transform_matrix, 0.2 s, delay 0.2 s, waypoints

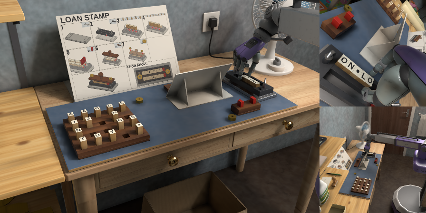R 745 -100 64, 10 -2 -100, -11 99 -3, 10, tips 15 26 122, 15 68 123, 7 35 84, -8 31 76, -18 32 68. Base. Camera -160 612 566, 80 -33 -50, -38 -93 1
matrix: -0.989 -0.112 0.097 0.745 -0.114 0.993 -0.021 -0.100 -0.094 -0.032 -0.995 0.064; gripper: 0.010; thumb: 0.015 0.026 0.122; index: 0.015 0.068 0.123; middle: 0.007 0.035 0.084; ring: -0.008 0.031 0.076; little: -0.018 0.032 0.068
base: 0.000 0.000 0.000

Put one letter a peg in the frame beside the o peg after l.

matrix: -0.989 -0.115 0.095 0.745 -0.119 0.992 -0.037 -0.091 -0.090 -0.048 -0.995 0.111; index: 0.016 0.069 0.124; middle: 0.007 0.035 0.086; ring: -0.009 0.032 0.078; little: -0.017 0.032 0.068
